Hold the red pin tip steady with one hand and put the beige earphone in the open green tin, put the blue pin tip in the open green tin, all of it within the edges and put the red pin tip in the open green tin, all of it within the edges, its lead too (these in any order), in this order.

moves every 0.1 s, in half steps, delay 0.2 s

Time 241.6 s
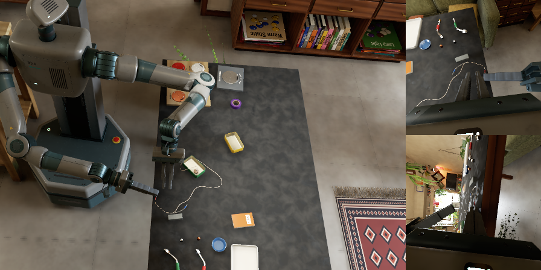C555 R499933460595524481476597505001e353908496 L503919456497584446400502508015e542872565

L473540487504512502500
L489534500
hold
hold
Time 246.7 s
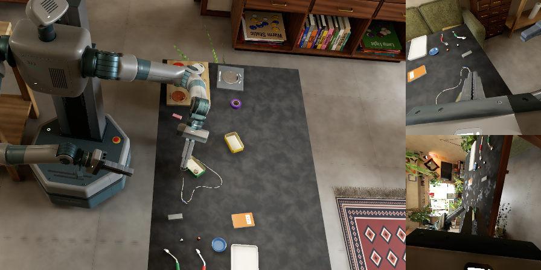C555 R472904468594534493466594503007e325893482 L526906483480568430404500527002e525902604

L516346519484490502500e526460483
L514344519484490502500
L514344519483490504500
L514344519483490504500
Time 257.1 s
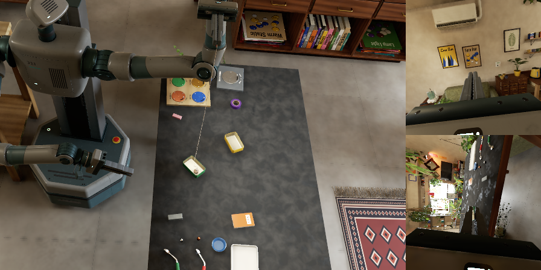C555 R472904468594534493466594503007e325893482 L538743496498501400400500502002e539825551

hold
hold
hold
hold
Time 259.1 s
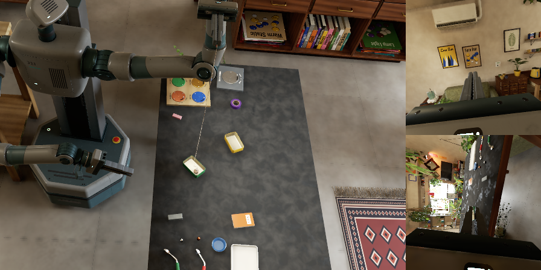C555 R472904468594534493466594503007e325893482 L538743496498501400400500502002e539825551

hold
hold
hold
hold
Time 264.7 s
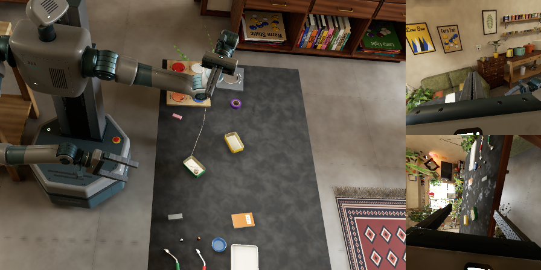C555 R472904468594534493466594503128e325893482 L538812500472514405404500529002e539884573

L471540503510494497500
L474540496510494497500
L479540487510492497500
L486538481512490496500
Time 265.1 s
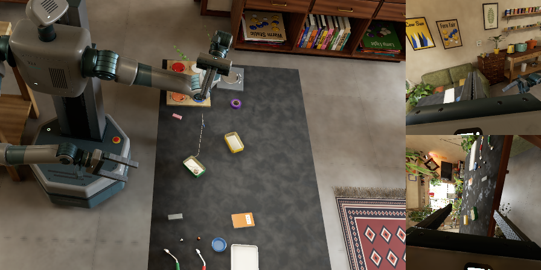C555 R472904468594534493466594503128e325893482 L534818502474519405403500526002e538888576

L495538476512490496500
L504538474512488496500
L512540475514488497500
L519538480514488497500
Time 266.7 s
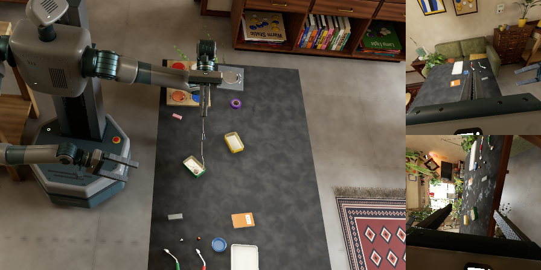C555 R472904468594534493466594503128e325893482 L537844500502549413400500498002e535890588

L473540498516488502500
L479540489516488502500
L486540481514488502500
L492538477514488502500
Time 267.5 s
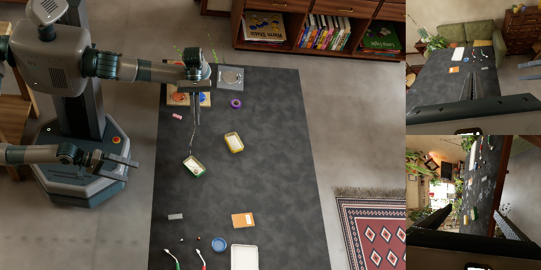C555 R472904467594534493466594503128e325893482 L532857497511563423401500485002e536886590

hold
hold
hold
L499500502
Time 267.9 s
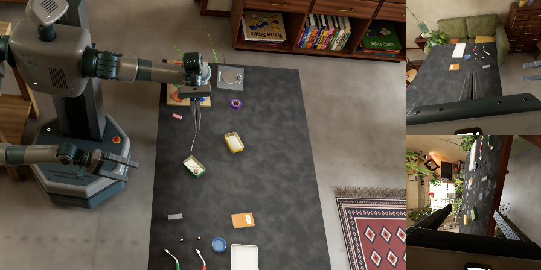C555 R472904468594534493466594503128e325893482 L534860495513565425401500483002e536886590

L505510498504498502500
L514522497507494503500
L520532499510494502500
L522536505510494502500
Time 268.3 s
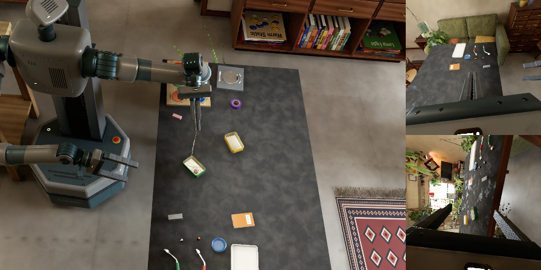C555 R472904468594534493466594503128e325893482 L534861494513566426402500482002e536886591

L519538512508494501500
L514538519508496501500
L504538521508496501500e489512526
L497538523508498501500e489512528
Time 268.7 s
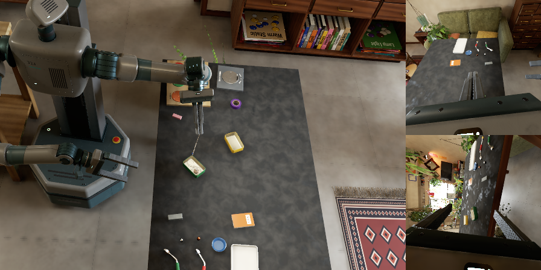C555 R472904467594534493466594503128e325893482 L538867495515570430402500479002e535887593

L489540521508498501500
L484540517508500501500
L482538512
L482538508506500500500
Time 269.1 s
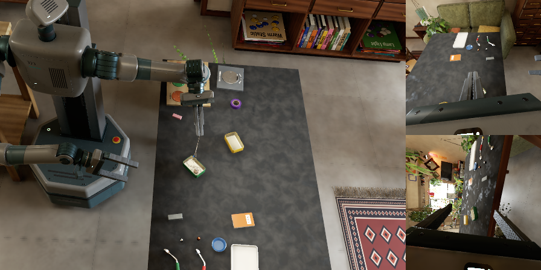C555 R472904468594534493466594503128e325893482 L537873498515573433403500478002e533889597

L483538504506500502500
L487536501506500502500
L492526499
hold
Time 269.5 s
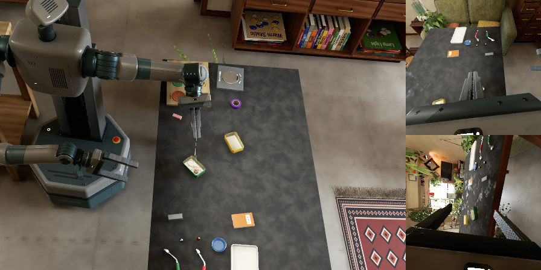C555 R472904467594534493466594503128e325893482 L535879499515575436402500478002e532891599

L497504501502500501500
hold
hold
hold
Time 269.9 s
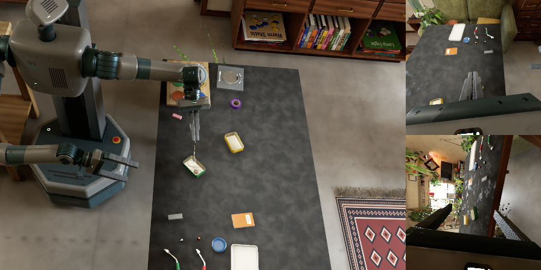C555 R472904467594534493466594503128e325893482 L534882498514576437402500478002e532892599

hold
hold
L496510505
L496522505503500499500
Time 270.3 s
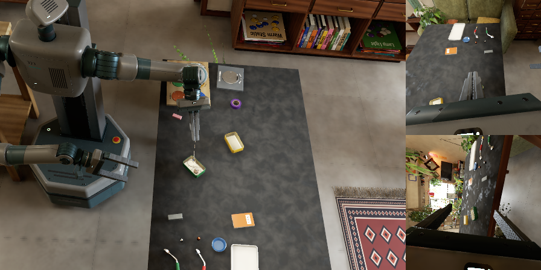C555 R472904468594534493466594503128e325893482 L534882498514577437402500478002e532892599

L495534502504500500500
L497536497506500500500
L503534486506498502500
L510530476506498502500
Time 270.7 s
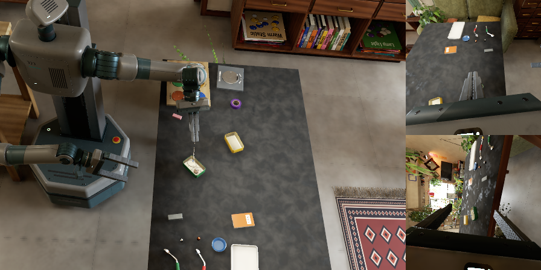C555 R472904468594534493466594503128e325893482 L534886498514578438402500478002e531893600

L515526467
L520524463e510484487
L523524464503500499500e510486487
L527526470504500500500
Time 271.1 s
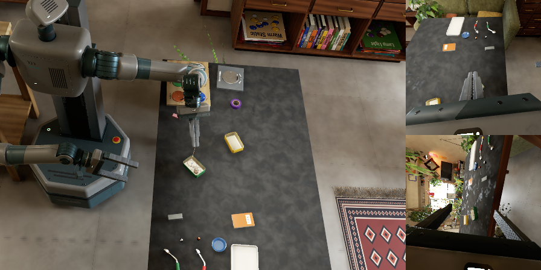C555 R472904467594534493466594503128e325893482 L536891494514580441403500477002e532892598

L526530478
L524534488504500502500
L521538502504500502500
L516540513504500500500
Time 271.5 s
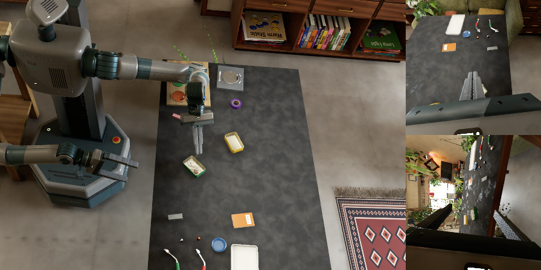C555 R472904467594534493466594503128e325893482 L540896490513581443403500477002e533891597

L508542523506500500500
L499542530
L487542536506500500500
L478542538
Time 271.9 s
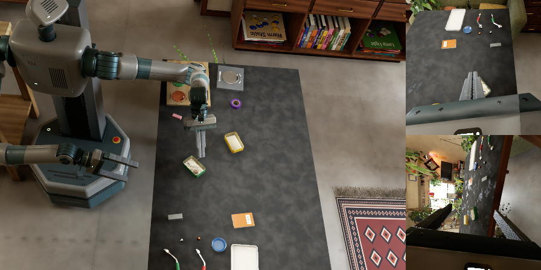C555 R472904468594534493466594503128e325893482 L543903491513582445403500477002e531893600

L468544541506498502500
L463544539
L460544534506500502500e477516534
L462542525e480516528
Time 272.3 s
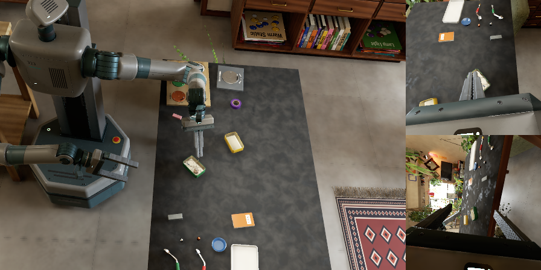C555 R472904468594534493466594503128e325893482 L539910497513584447403500477002e527897606

L466542514504500502500e481528510
L472542504504500502500e481542492
L484540491e486540481
L493538484
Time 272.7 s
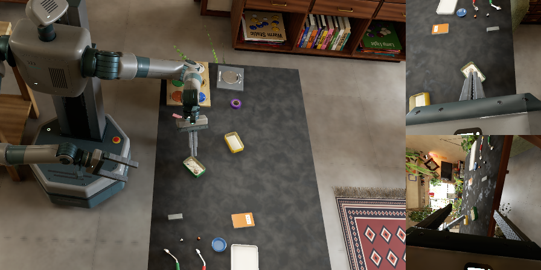C555 R472904468594534493466594503128e325893482 L534917500512585449403500477002e523901609

L507534483502500501500
L514530486502500501500
L515520491
hold
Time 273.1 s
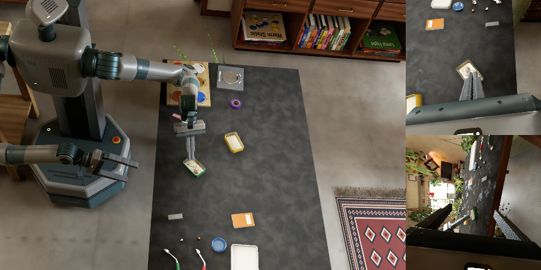C555 R472904467594534493466594503128e325893482 L533923498512586450403500477002e523905606

hold
hold
hold
hold
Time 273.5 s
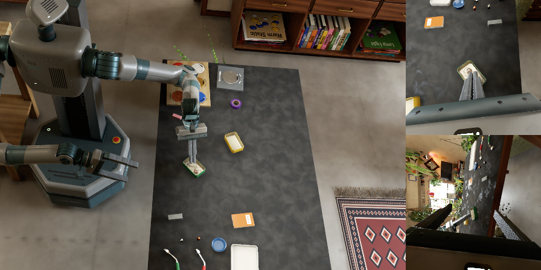C555 R472904468594534493466594503128e325893482 L535926497512586451403500477002e523905606

hold
hold
hold
hold
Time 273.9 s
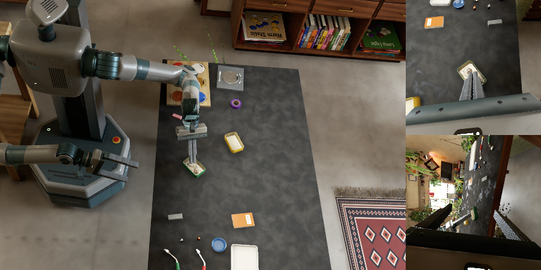C555 R472904468594534493466594503128e325893482 L535926497512586451403500477002e523905606

hold
L498498499
L498504499
L498510499
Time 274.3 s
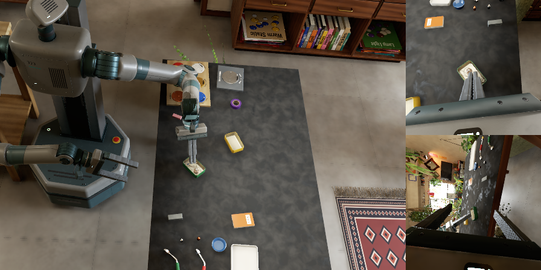C555 R472904467594534493466594503128e325893482 L535926497512586451403500477002e523905606

L498520499
L498528499
L500532500
L500532500
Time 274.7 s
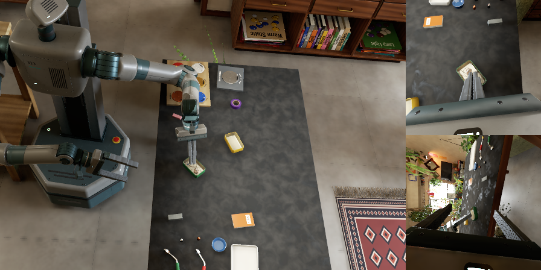C555 R472904467594534493466594503128e325893482 L535928496512586451403500477002e522906606

L497524501
L497518501
hold
hold
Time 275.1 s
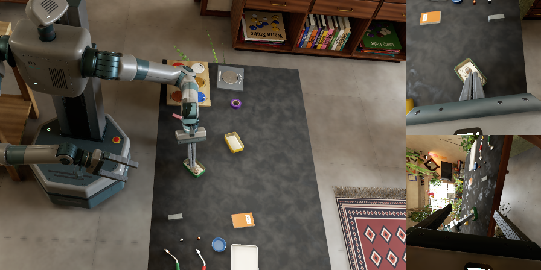C555 R472904467594534493466594503128e325893482 L535933496512586451403500477002e520908607

hold
hold
L499498502502500501510
L499498502502500501507
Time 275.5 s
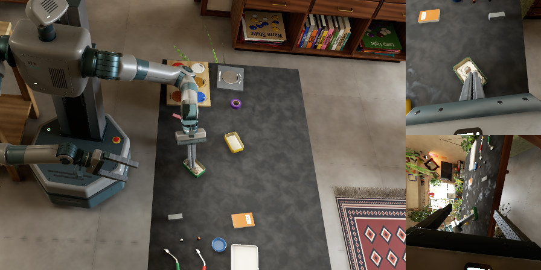C555 R472904468594534493466594503128e325893482 L535934496512586451403500477002e520908607

hold
hold
L499496502
L498488504
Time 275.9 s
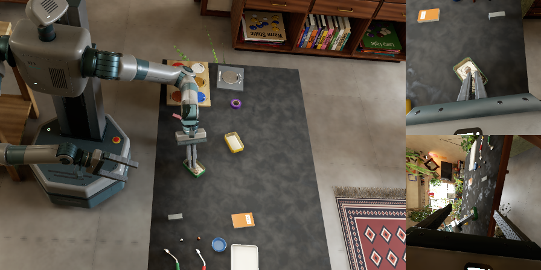C555 R472904467594534493466594503128e325893482 L535934496511587451403500477009e520908607

L498478506
L496460509
L497444514498500499513
L494424521494500498500
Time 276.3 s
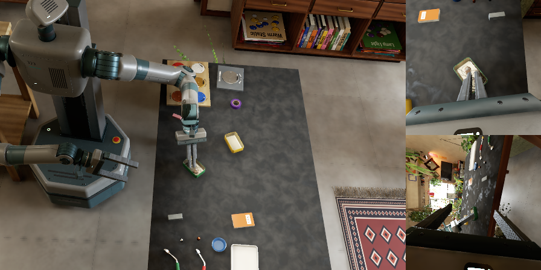C555 R472904468594534493466594503128e325893482 L535932497511587451403500477009e521907607

L492410531491500496522
L489394539484500496500
L488388545481500494508
L490400541483500495500
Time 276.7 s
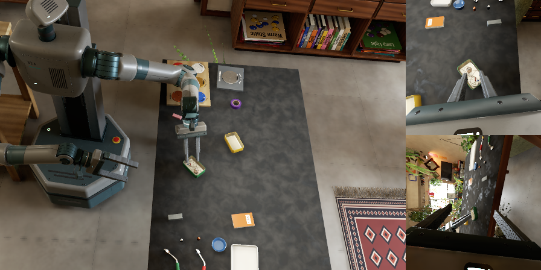C555 R472904467594534493466594503128e325893482 L534921500512585449403500477042e521905608

L491424533486500497500e492496519
L494452519
hold
hold
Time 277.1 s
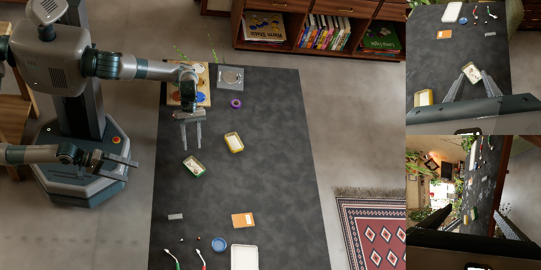C555 R472904468594534493466594503128e325893482 L533906505514580441403500477050e520905611

L498496504498500499500
hold
hold
hold
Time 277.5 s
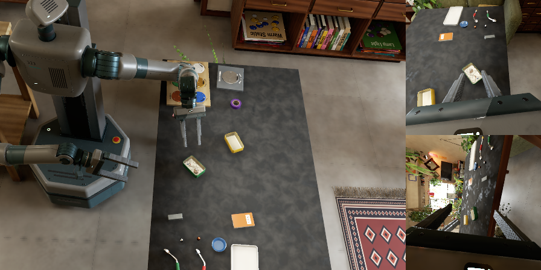C555 R472904467594534493466594503128e325893482 L533905506515579440403500477050e520905612

hold
hold
hold
hold
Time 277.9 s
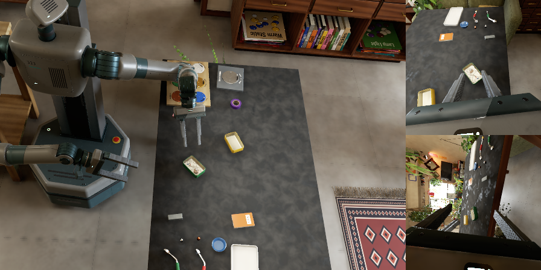C555 R472904468594534493466594503128e325893482 L533905506515579440403500477050e519905612

hold
hold
hold
hold
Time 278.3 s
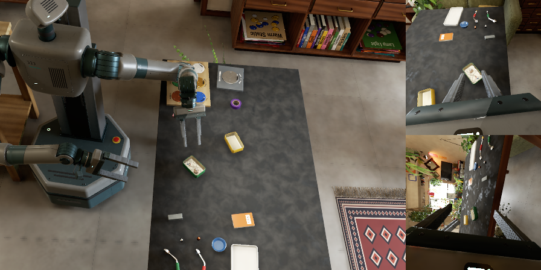C555 R472904468594534493466594503128e325893482 L533905506515579440403500477050e519905612

hold
hold
hold
hold
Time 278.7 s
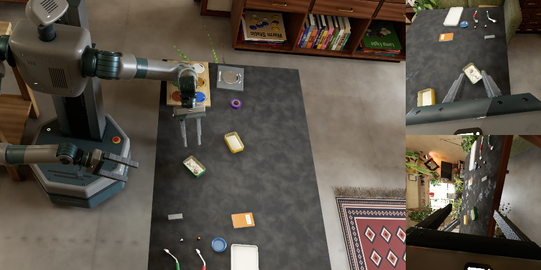C555 R472904468594534493466594503128e325893482 L533905506515579440403500477050e519905612

hold
hold
hold
hold
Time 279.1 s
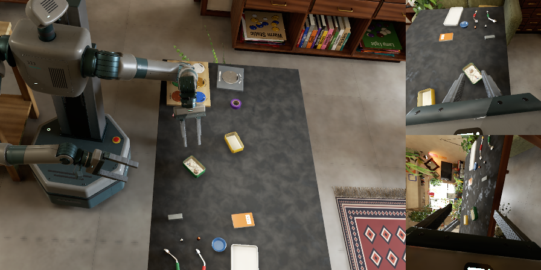C555 R472904468594534493466594503128e325893482 L533905506515579440403500477050e519905612

hold
hold
hold
hold
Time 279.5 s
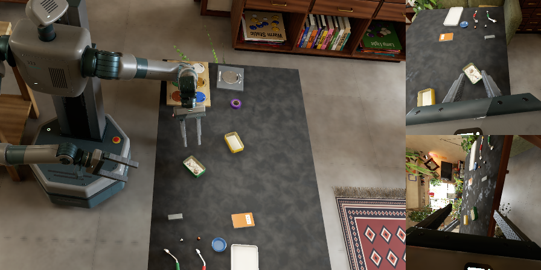C555 R472904468594534493466594503128e325893482 L533905506515579440403500477050e519905612

hold
hold
hold
hold
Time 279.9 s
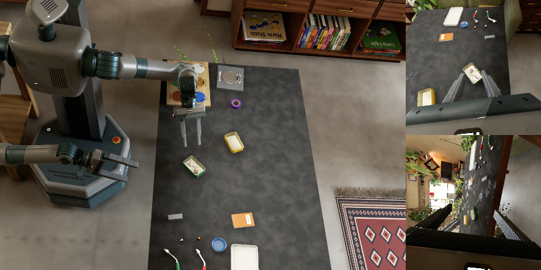C555 R472904468594534493466594503128e325893482 L533905506515579440403500477050e519905612

hold
hold
hold
hold
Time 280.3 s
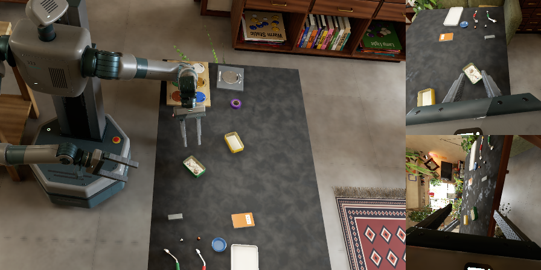C555 R472904468594534493466594503128e325893482 L533905506515579440403500477050e519905612

hold
hold
hold
hold
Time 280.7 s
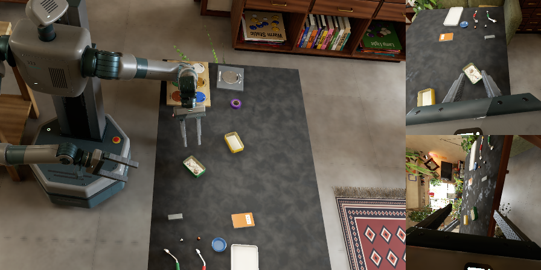C555 R472904468594534493466594503128e325893482 L533905506515579440403500477050e519905612

hold
hold
hold
hold
